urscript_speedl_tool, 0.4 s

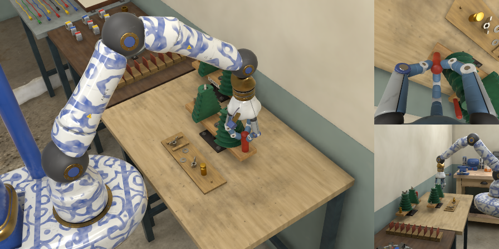R 80 919 962, 1 100 0, -55 1 83, 17, tips 0 -17 144, 15 8 144, -13 8 145. Base. Camera 1040, -7 67 74, 100 10 0

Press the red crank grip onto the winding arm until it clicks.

speedl(in_tool([0.000, 0.000, -0.035, 0.00, 0.00, 0.00]), a=5)
rq_move(203)
set_thumb([0.000, -0.002, 0.003])
set_index([0.002, 0.001, 0.005])
set_middle([-0.003, 0.001, 0.005])
set_base([0.000, 0.000, 0.000])
